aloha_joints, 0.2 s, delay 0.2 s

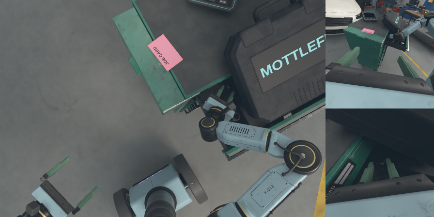R joints -37 106 10 128 -151 88 125, 381 -538 941, 40 -75 -52, -88 -47 0, 36. L joints 59 30 -22 125 -92 77 -2, 387 41 1192, 24 -90 -35, -97 -23 -7, 110. Torso joints 246. Camera 384 -237 1951, 7 -4 -100, -51 -86 0
[1.026, 0.516, -0.392, 2.176, -1.598, 1.337, -0.031, 1.00, -0.652, 1.857, 0.177, 2.233, -2.637, 1.542, 2.186, 0.33, 0.246]

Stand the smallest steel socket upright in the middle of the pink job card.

[1.025, 0.516, -0.391, 2.176, -1.597, 1.336, -0.032, 1.00, -0.778, 1.875, 0.194, 2.132, -2.697, 1.454, 2.242, 0.33, 0.246]
